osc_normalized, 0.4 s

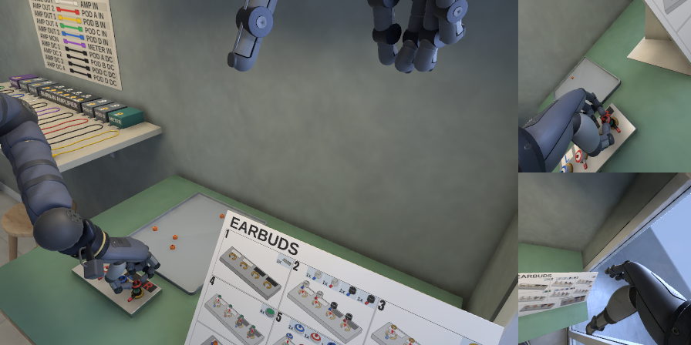R 480 -100 582, 0 0 -100, 100 0 0, 96, tips 15 -12 123, 21 106 124, 4 106 125, -13 107 122, -28 104 102. L 320 253 41, 0 0 -100, -94 -34 0, 7, tips 18 -31 107, 18 -62 108, 7 -45 65, -10 -42 57, -22 -41 52. Base. Camera 350 -301 618, 34 80 -49, 93 -37 6

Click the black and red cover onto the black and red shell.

[0.000, 0.000, 0.000, 0.000, 0.000, 0.000, -1.00, 0.000, 0.000, 0.000, 0.000, 0.000, 0.000, 0.000, 0.000, 0.000, 0.000, 0.000, 0.000, 0.000, 0.000, 0.000, -0.006, -0.002, -0.032, 0.000, 0.000, 0.000, 1.00, 0.000, 0.000, 0.000, 0.000, 0.000, 0.000, 0.000, 0.000, 0.000, 0.000, 0.000, 0.000, 0.000, 0.000, 0.000, 0.000, 0.000, 0.000]
